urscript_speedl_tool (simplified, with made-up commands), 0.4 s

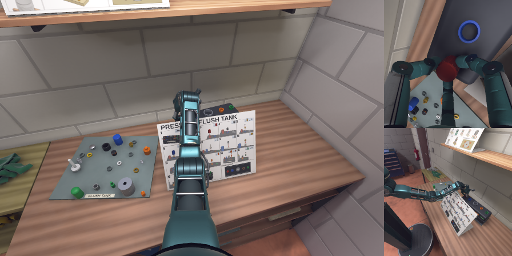R -45 559 655, -8 94 33, 23 34 -91, 26, tips 0 -21 152, 19 11 152, -19 11 152. Base. Camera 726, 0 70 71, 100 0 0

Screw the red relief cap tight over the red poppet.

speedl(in_tool([0.000, 0.000, 0.000, 0.00, 0.01, 0.03]), a=5)
rq_move(224)
set_thumb([0.000, -0.052, 0.025])
set_index([0.061, 0.035, 0.039])
set_middle([-0.062, 0.036, 0.041])
set_base([0.000, 0.000, 0.000])
